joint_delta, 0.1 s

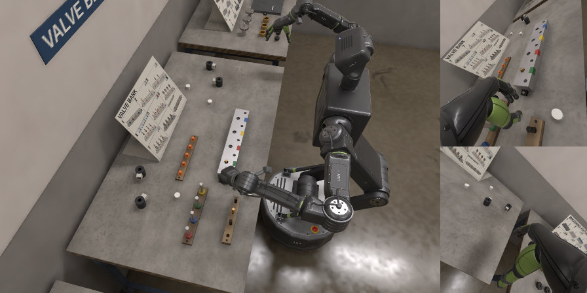R joints 108 105 -78 118 -89 83 -167, 333 -471 219, -1 -1 -100, 100 0 -1, 96, tips 15 -12 123, 23 106 124, 6 106 125, -10 40 66, -21 39 60. L joints 50 95 -53 110 115 -52 -39, 397 385 96, 5 -3 -100, -69 72 -5, 24, tips 15 -27 124, 24 -66 125, 6 -67 125, -10 -41 65, -21 -39 59. Torso joints 350. Base. Camera 281 1034 1212, 15 -59 -80, -97 -24 -1

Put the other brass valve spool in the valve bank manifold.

Rt500500500i499500500m499500500r500500500l500500500 L498541475433603460347499t500501500i500499500m500500500r500500501l500500501 B500500500
